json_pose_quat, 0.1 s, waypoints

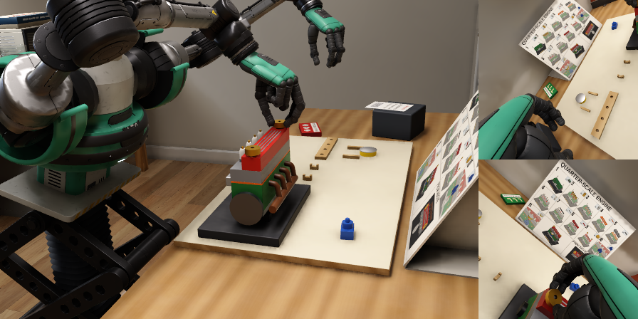R 463 45 980, 1 1 -100, 100 8 1, 15, tips 5 33 122, 24 62 125, 8 64 125, -10 43 55, -22 42 51. L 458 472 1021, 0 0 -100, -86 51 0, 35, tips 16 -22 124, 23 -72 125, 6 -72 125, -9 -40 66, -21 -39 60. Base. Camera 759 -907 1256, -35 87 -34, 93 36 -6
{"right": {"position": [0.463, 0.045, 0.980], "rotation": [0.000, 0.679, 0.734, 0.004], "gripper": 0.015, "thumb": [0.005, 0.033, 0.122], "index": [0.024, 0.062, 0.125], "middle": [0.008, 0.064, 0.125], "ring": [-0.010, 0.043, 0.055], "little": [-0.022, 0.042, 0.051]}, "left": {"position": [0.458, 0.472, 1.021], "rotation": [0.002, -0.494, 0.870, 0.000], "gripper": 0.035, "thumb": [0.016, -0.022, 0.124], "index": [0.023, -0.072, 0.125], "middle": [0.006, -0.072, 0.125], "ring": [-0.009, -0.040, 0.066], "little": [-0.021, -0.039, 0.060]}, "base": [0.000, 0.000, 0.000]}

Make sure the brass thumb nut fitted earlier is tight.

{"right": {"position": [0.463, 0.044, 0.981], "rotation": [0.000, 0.680, 0.733, 0.004], "gripper": 0.018, "thumb": [0.006, 0.031, 0.123], "index": [0.024, 0.064, 0.125], "middle": [0.008, 0.066, 0.125], "ring": [-0.010, 0.044, 0.055], "little": [-0.021, 0.042, 0.051]}, "left": {"ring": [-0.010, -0.040, 0.065]}, "base": [0.000, -0.001, 0.000]}
